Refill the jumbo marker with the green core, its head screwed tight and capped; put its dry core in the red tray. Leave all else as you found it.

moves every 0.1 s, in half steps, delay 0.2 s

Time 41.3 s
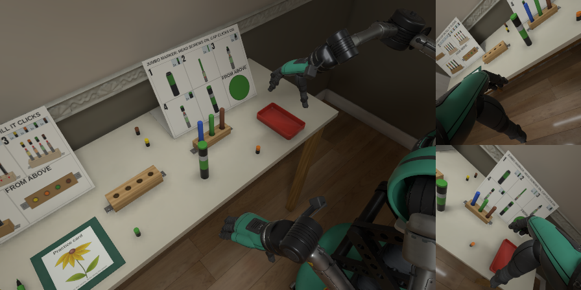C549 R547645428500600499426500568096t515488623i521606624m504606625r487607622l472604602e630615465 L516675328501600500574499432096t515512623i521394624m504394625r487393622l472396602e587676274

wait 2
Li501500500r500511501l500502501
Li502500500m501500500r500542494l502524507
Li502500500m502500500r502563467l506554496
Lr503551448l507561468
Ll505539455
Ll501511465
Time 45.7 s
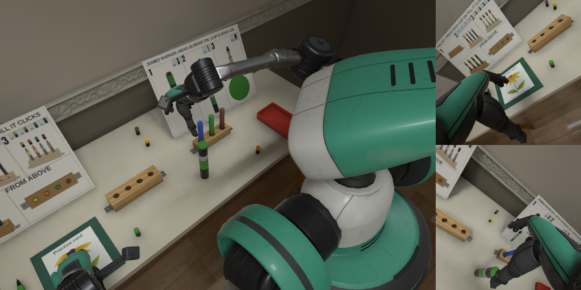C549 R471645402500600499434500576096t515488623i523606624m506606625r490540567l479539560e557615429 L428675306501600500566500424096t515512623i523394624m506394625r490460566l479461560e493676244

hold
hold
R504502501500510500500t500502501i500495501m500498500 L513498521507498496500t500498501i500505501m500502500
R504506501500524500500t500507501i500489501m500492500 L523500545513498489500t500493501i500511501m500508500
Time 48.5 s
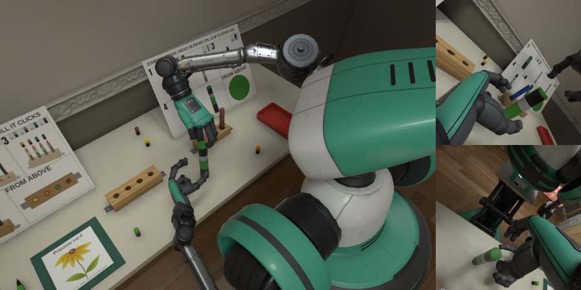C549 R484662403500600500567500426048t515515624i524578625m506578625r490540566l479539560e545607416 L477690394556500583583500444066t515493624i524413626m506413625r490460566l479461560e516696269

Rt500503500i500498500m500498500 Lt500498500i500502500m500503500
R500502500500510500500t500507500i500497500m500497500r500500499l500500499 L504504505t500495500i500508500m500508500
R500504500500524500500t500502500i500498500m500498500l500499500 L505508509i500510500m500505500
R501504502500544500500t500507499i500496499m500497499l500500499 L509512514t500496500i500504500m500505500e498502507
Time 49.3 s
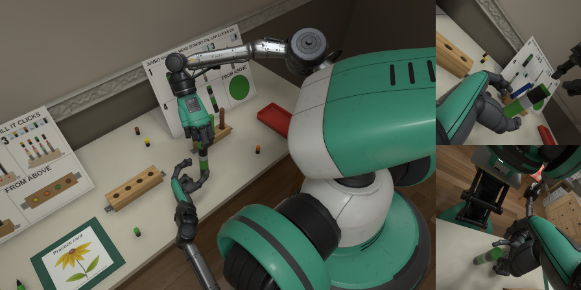C549 R483663403500600500534500406040t515520624i524575625m506575625r490540566l479539560e551606421 L479693397556500583583500444051t515487625i524421626m506421625r490460566l479461560e515697270

R501508502501592502500 L509514516t500499500i500501500m500501500e502504512
R499506503501592502500 L509510514e504504511
R501508502499592503500 L508508510i500498500l501500500e503504508
R501506502499588503500 L507502508t500501500m500499500e502502506
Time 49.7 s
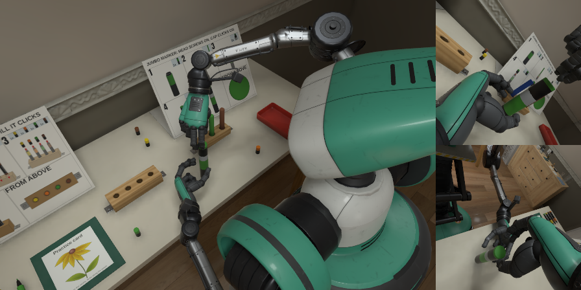C549 R483665404501600501469501405043t515518624i524576625m506576626r490540566l479539559e566600429 L481696400556500583583500444043t515482624i524424625m506424625r490460566l478461559e514697272

R501504502501578502500 L508500510e500502506
R501502502503556501500 L506500511
R501502502501536502500 L505500509
R500502500501518502500
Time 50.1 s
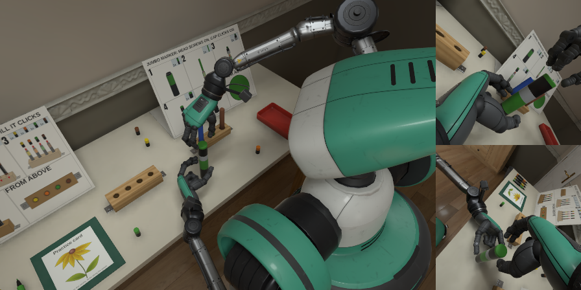C549 R483666404501600500425500434043t515518624i524576625m506576626r490540566l479539559e577590428 L483696402556500583583500444046t515484624i524423625m506423625r490460566l479461559e514698273

hold
hold
R498506501t500503500i500498500m500497499 Lt500497500i500502500m500503500
R496516501t500504500 L497500499t500495500i500504500m500505500
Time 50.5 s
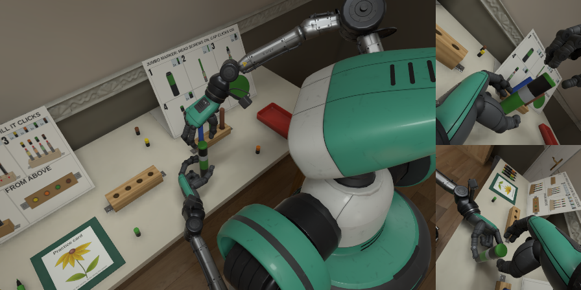C549 R483666404500600500415500448043t515518624i524576625m506576626r490540566l479539559e579585425 L483696403556500583583500444046t515484624i524423625m506423625r490460566l479461559e514698274

R496526501t501514498i500494499m500493498r500500498l500500498 Lt500495500i500504500
R498532501t500502500i500499500m500499500r500500501l499500500 Lt500495500i500504500m500505500
R500536500t500509498i500495499m500496499r500500499l500500499 Lt500496500i500504500m500505500
R501536497t499494501i500501501m500503501r500500501l500500501 Lt500496500i500504500m500505500
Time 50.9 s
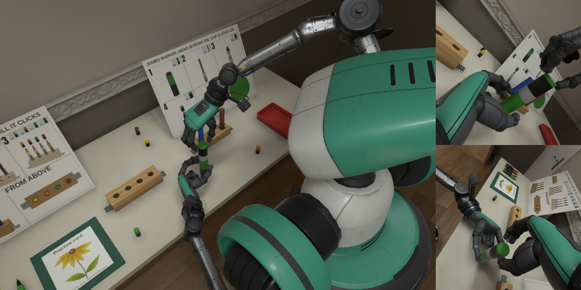C549 R482670404500600500415500448030t516526624i524572625m506571624r490540565l479539559e577586425 L483697403556500583583500444038t515480624i524426625m506427625r490460566l479461559e514698274

R499532498 Lt500496500i500504500m500505500
R500528500 Lt500496500i500504500m500505500
R500522500 Lt500499500i500504500m501500500
R502518499 Lt500501500i500504501
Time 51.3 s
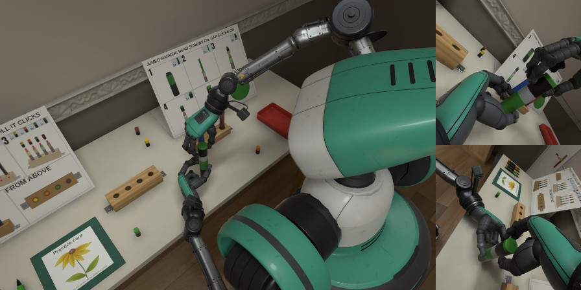C549 R482678404500600500415500448035t515522624i524572626m506573625r490540566l479539559e575589427 L483697403556500583583500444028t515475625i524431625m506433626r490460566l479461559e514698274

R502516499 L502500499i500504500m500499499e497498497
R500514500 L502504499t501483496i499506498m499509497r500500499l500500499e492498494
R500514500 L500506500t503467488i498512495m499516494r500500497l500500498e492498496
R500514500 L500506500t505457481i497518493m499520492l501500497e497500499
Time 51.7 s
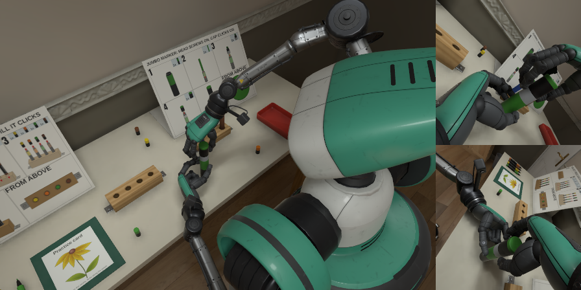C549 R482681404500600500415500448037t515521624i524573626m506573625r490540566l479539559e573591427 L483697403556500583583500444028t515477625i524434626m507433625r490460566l479461559e514698274

R500508500 Lt504460482i497519493m499520491r500500497e502500499
Lt503461482i497520492r500500497l501499497
hold
Lr500500497l500500498
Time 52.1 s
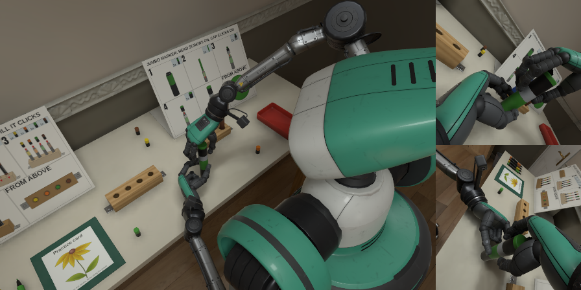C549 R482684404500600500415500448037t515521624i524573626m506573625r490540566l479539559e572593428 L483697403556500583583500444023t517472624i523434625m506434625r490460562l479461556e513698273

Lr500499497l500500498
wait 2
R499500498 Lt502462482m499521490r500499498l500499498
R499500496499498498500t500506500i500494500m500495500
hold
R500498500500500500500i500494500m500495500 Li498520493r500499499l500499499
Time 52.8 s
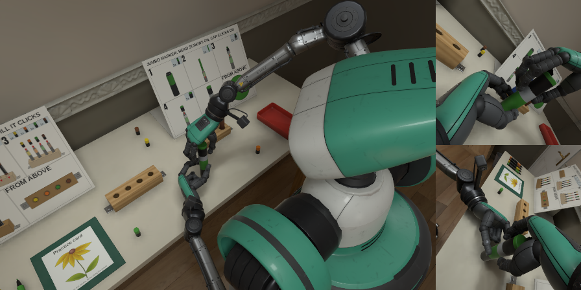C549 R482684404500600500415500448037t515521624i524573626m506573625r490540566l479539559e572592428 L483697403556500583583500444023t516472624i523434625m507434625r490459558l479460552e513698274

R500500500t500499500i500494500m500495500
Rt500499500i500494500m500495500 L500504500
Ri500493500m500495500
Ri500499500m500495500
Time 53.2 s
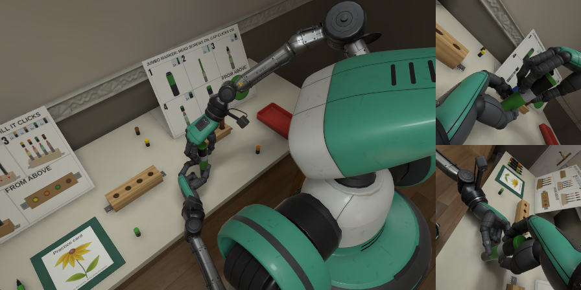C549 R482684404500600500415500447026t515525625i524566626m506567625r490540566l479539559e572592428 L483697403556500583583500444023t517472624i524434625m508434625r490458556l478459551e513698273

Rt501508498i499496498m500498499
Rt502519495i498491497m500494497r500501498l500501498
Rt503527492i498487495m500490495r500500497l501500497
Rt502521494i498489496m500492496l501501497
Ri498488496m500491496r500500497l501501498
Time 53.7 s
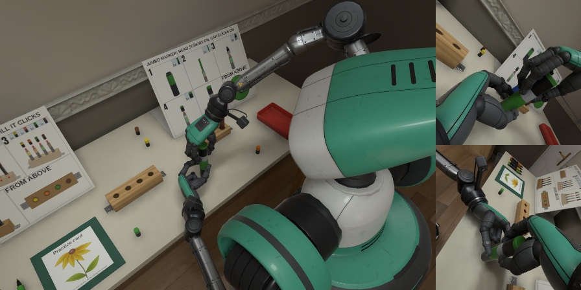C549 R482684404500600500415500447022t515526624i524562626m506564625r490540565l478539558e572593428 L483697403556500583583500444023t517472624i524434625m508434625r490458556l478458551e513698274

Rr500500497l501501498
Rl500500498
Rr500500497l500500498
R500498500500492500500
R500498500500476500500t501520494r500501497l500501498
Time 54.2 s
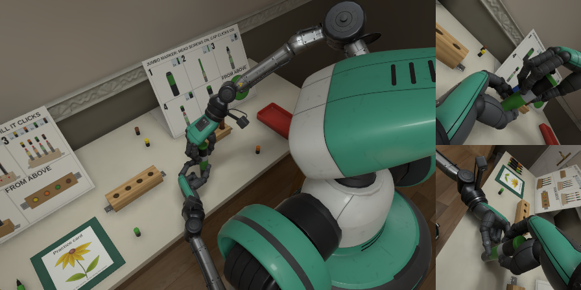C549 R482684404500600500415500447022t515526624i524562626m506563625r490540561l479540555e572593428 L483697403556500583583500444023t516472624i524434625m508434625r490458556l478458551e513698274

R500498500500460500500
R500498500500448500500t501521494l500501498
R500498500498438501500t499524492i498486495m499490496r500501499
R502498499497434499500t498527491i498484495m499489496 L500504500500500500500
